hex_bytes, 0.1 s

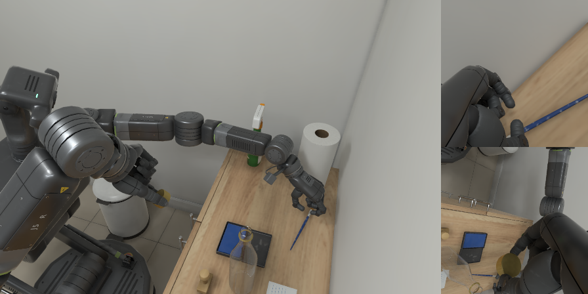R -118 471 386, 64 77 0, -48 39 79, 16, tips 15 25 124, 15 67 125, 7 45 62, -10 43 56, -22 42 51. L 266 815 604, 8 99 -12, -83 14 53, 8, tips 17 -30 107, 18 -63 108, 6 -43 74, -10 -40 66, -22 -39 60. Camera 1666, 0 67 74, 100 0 0

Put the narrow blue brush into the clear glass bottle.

800800800800800800FE9800800800800800800800800800800800800800800800800800800800800800EBC800800800800800800800800800800800800800800800
